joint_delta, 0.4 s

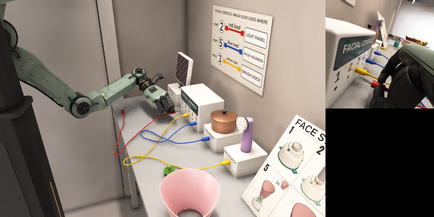R joints 52 29 74 -67 -101 103, 255 -594 42, -30 -45 -84, -89 -19 42, 1, tips 23 41 129, 24 69 131, 8 54 76, -13 52 67. Torso joints 584. Base. Camera -861 -481 639, 89 -6 -45, -9 -100 -5

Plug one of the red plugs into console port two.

R507520457506510520499t502519490i504482489m500500500r500500500
